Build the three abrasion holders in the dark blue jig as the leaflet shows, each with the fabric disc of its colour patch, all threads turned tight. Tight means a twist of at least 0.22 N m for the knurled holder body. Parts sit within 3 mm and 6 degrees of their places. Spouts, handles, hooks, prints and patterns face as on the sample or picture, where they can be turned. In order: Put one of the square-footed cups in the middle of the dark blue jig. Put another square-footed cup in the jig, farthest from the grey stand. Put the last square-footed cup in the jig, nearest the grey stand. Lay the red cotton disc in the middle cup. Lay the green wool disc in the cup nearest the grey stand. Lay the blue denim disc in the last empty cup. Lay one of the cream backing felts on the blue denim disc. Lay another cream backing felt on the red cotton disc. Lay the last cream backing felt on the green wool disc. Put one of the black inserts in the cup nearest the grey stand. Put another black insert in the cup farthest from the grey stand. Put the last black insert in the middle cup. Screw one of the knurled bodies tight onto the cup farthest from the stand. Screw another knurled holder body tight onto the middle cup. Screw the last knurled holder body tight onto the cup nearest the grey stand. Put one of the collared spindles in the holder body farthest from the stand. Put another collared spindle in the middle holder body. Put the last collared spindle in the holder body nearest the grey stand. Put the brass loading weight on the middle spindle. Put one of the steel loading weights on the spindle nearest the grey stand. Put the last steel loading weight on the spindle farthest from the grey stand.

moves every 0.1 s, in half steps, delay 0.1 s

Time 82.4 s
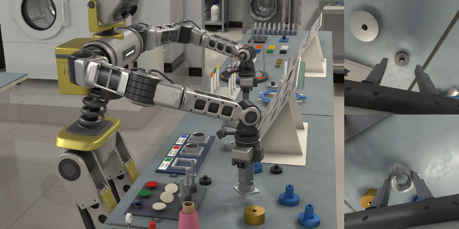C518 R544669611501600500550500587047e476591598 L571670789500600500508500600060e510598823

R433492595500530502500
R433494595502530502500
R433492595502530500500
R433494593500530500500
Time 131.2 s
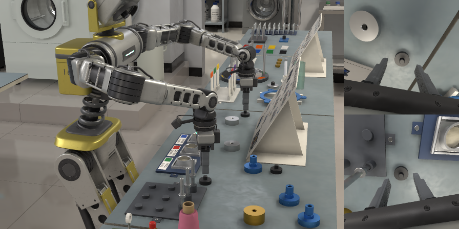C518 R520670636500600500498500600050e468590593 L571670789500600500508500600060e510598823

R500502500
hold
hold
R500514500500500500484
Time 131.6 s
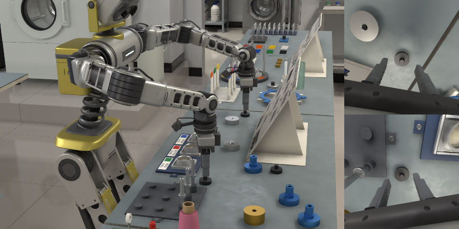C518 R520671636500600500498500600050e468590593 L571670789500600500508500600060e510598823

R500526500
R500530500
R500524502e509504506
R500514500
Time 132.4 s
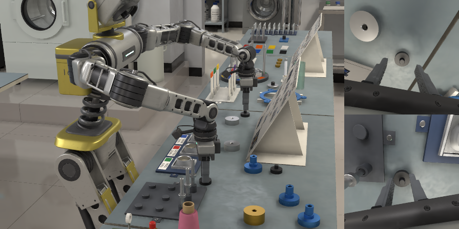C518 R520677636500600500498500600034e470592594 L571670789500600500508500600060e510598823

hold
hold
R500500500500500500497
hold
R500500500500500500497
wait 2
R500498500
R500486502
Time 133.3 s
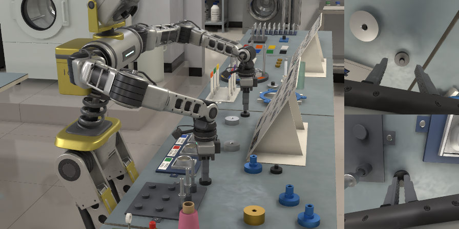C518 R520677636500600500498500600012e470592594 L571670789500600500508500600060e510598823

R497470507500502500500
R488458523500506500500
R478454543500512500500
R466460566500514500500
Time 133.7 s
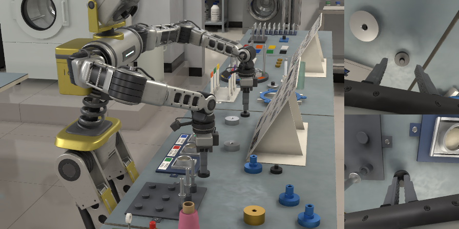C518 R518669641500600500502500600012e469589594 L571670789500600500508500600060e510598823

R459468582500514500500
R456476586500514500500
R460484584500514500500
R465496572500514502500
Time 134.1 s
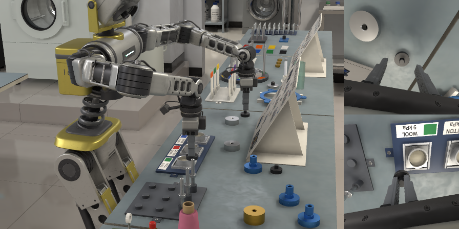C518 R509663658500600500513500599012e476587598 L571670789500600500508500600060e510598823

R472508555500512502500
R484518532
R492522512502502500500e510506508
R498514502
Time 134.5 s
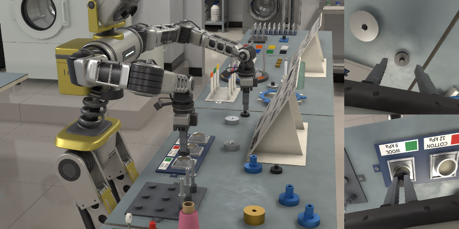C518 R505666666499600500518500598012e481588602 L571670789500600500508500600060e510598823

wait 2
R500500500
R500502500
R500506500
R502512500
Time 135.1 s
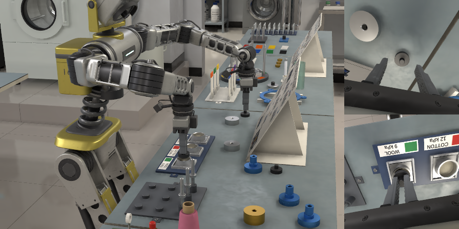C518 R505667666500600500518500598012e481588602 L571670789500600500508500600060e510598823

R502516500
R500516500
R500514500
R500514500
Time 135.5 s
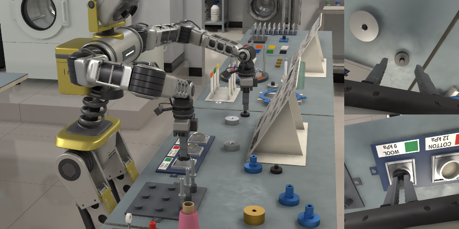C518 R505670666500600500518500598012e482590603 L571670789500600500508500600060e510598823

hold
hold
R500500500
hold
R500500500500500500522
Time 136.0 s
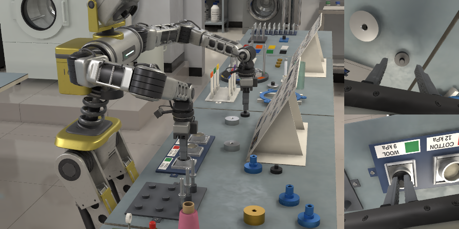C518 R505672666500600500518500598012e482591603 L571670789500600500508500600060e510598823

hold
hold
hold
R500498500
R500486500
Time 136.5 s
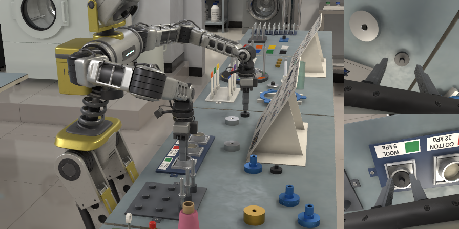C518 R505672666500600500518500598034e482591603 L571670789500600500508500600060e510598823

R504472499
R524466495499496496500
R547468491500492490500
R576480485499490486500
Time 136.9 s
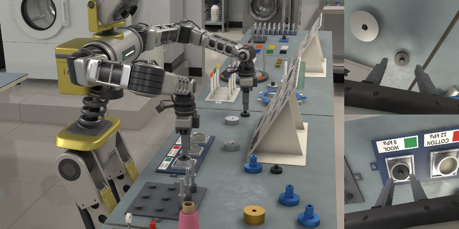C518 R510665665503600500515499599034e481588602 L571670789500600500508500600060e510598823

R596490481499490484500
R606496479498488482500
R608500478500486482500e515502513
R608500478500486482500e518502517
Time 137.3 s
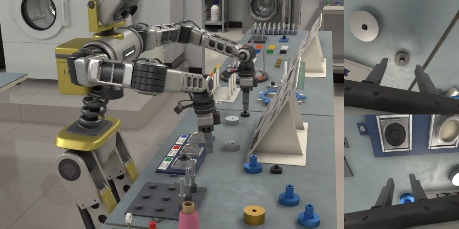C518 R532664661515599501506498600034e484588605 L571670789500600500508500600060e510598823

R608500478498486482500
R608500480498486482500
R608500480500488480500
R608500478500488480500
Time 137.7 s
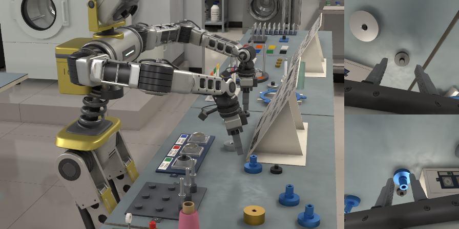C518 R555664656528596502496498600034e488590609 L571670789500600500508500600060e510598823

R604502479498488482500
R593510484499488484500
R575520487499490486500
R546526493
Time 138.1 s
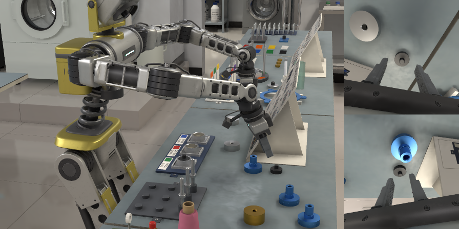C518 R575666652538592505488500599034e493596616 L571670789500600500508500600060e510598823

R520526498501498496500
R506516501
hold
hold
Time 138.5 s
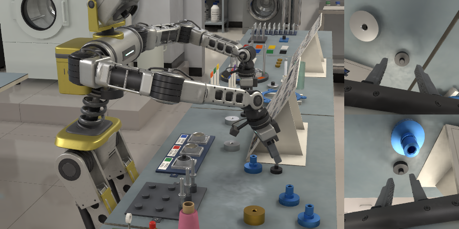C518 R578669652540591506487500599034e494598618 L571670789500600500508500600060e510598823

hold
L500514500500500500474
L500526500
L500530500
L500526500
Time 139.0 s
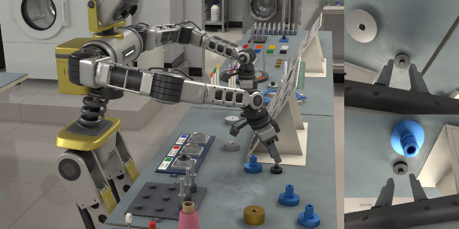C518 R578669652540591505487500599034e494598618 L572675789500600500508500600034e510599822

hold
L500504500
hold
hold
L500500500500500500475
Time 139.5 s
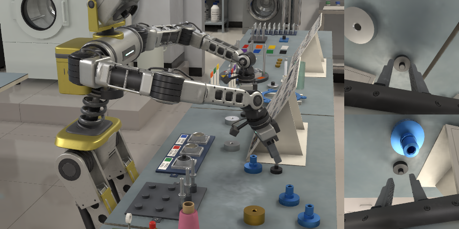C518 R578669652540591505487500599034e494598618 L572676789500600500508500600034e511600822

hold
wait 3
L500500500500500500497
L498492500
L498478498
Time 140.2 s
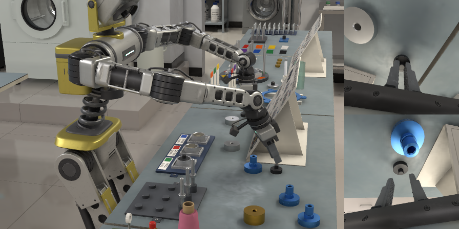C518 R578669652540591505487500599034e494598618 L571676789500600500508500600012e510599822

L489464484
L472456461
L455460440
L444470423
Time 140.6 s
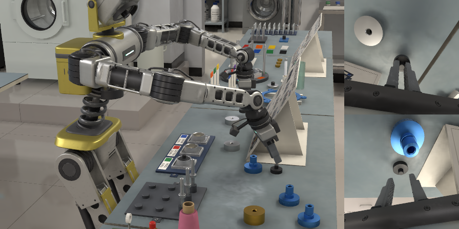C518 R578669652540591505487500599034e494598618 L567669784501600500508500600012e509597823

L438482416
L436488413
L433492411
L435492411
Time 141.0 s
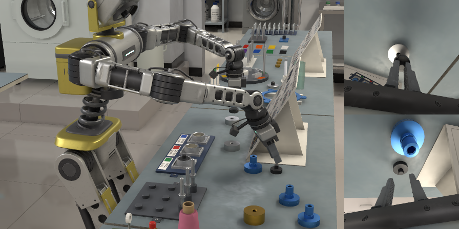C518 R578669652540591505487500599034e494598618 L554665766501600500508500600012e511598821

L435492411e535502469
L436492413e541498459
L436492413
L436492413
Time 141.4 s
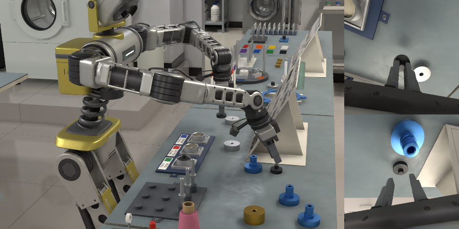C518 R578670652540591505487500599034e494598618 L539663744501600500508500600012e519598813

L434492413500500502500
L436492413
L441498420
L449510431
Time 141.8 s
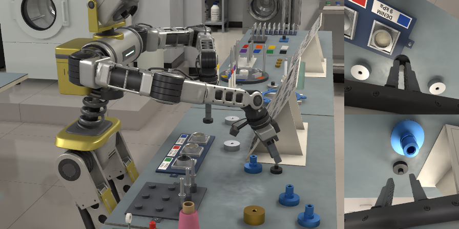C518 R578669652540591505487500599034e494598618 L527661728500600501508499600012e530601797

L464520452
L483526477
L495522493
hold
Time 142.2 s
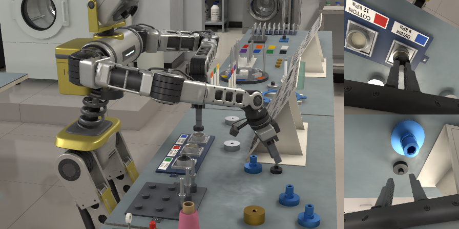C518 R578669652540591505487500599034e494598618 L520666719500600501508499600012e533604790

L500502500
hold
hold
L500506500
L502514500
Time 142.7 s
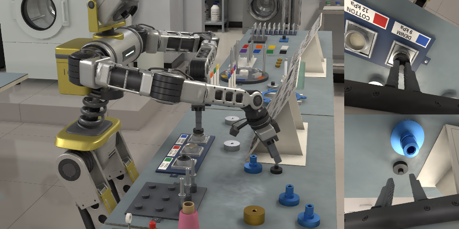C518 R578669652540591505487500599034e494598618 L520666719500600500508500600012e533605790

L502518500
L500516500
L500514500
L500514500
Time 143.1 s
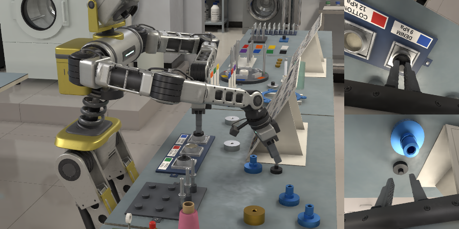C518 R578669652540591505487500599034e494598618 L520670719500600500508500600012e532606790

hold
hold
L500500500
hold
L500500500500500500540
